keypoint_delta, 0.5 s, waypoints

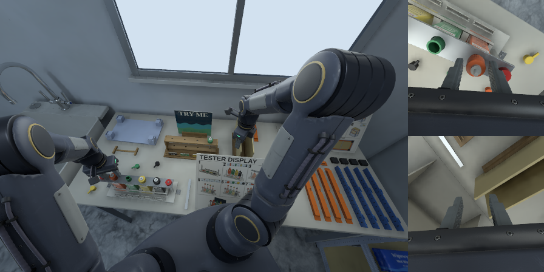R 166 586 418, 0 100 0, 58 0 82, 42. L -408 661 287, 0 100 0, -96 0 -28, 40. Base. Head -25 52. Camera 799, 0 79 61, 100 0 0

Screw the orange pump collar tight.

R500500500 L500500500517500505483500495 B500500500 E501500
